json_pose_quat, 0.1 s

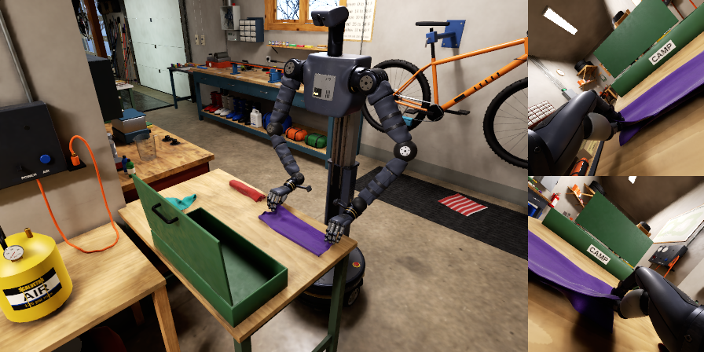R 441 -19 31, 62 3 -79, 79 3 62, 0, tips 18 40 124, 21 51 126, 7 46 125, -12 47 122, -28 49 109. L 436 320 31, 61 5 -79, -79 3 -61, 0, tips 15 -44 124, 23 -53 126, 3 -48 124, -13 -47 122, -28 -49 110. Base. Camera 1371 953 926, -59 -66 -46, -74 68 -2
{"right": {"position": [0.441, -0.019, 0.031], "rotation": [0.225, 0.656, 0.681, 0.236], "gripper": 0.000, "thumb": [0.018, 0.040, 0.124], "index": [0.021, 0.051, 0.126], "middle": [0.007, 0.046, 0.125], "ring": [-0.012, 0.047, 0.122], "little": [-0.028, 0.049, 0.109]}, "left": {"position": [0.436, 0.320, 0.031], "rotation": [0.250, -0.665, 0.672, -0.209], "gripper": 0.000, "thumb": [0.015, -0.044, 0.124], "index": [0.023, -0.053, 0.126], "middle": [0.003, -0.048, 0.124], "ring": [-0.013, -0.047, 0.122], "little": [-0.028, -0.049, 0.110]}, "base": [0.000, 0.000, 0.000]}

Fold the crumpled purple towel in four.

{"right": {"position": [0.440, -0.018, 0.027], "rotation": [0.225, 0.656, 0.682, 0.233], "thumb": [0.019, 0.072, 0.108], "index": [0.019, 0.031, 0.117], "middle": [0.005, 0.038, 0.120], "little": [-0.028, 0.050, 0.109]}, "left": {"position": [0.434, 0.321, 0.028], "thumb": [0.019, -0.073, 0.109], "index": [0.019, -0.030, 0.116], "middle": [0.005, -0.041, 0.121], "ring": [-0.013, -0.048, 0.122]}}
